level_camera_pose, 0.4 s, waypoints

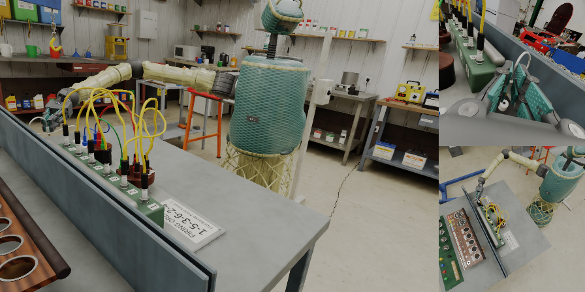R -584 332 973, 16 20 -97, -99 -1 -17, 10. Base. Camera 467, 4 34 94, 99 -11 0
R354583493516520403401499483010 B500500500

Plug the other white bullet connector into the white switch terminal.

R352584494516520403401500483000
